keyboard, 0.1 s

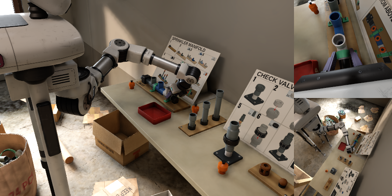R 141 620 1200, -33 76 56, 86 0 52, 41. Base. Camera 664, 1 47 88, 100 -1 0

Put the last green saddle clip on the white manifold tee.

> z16
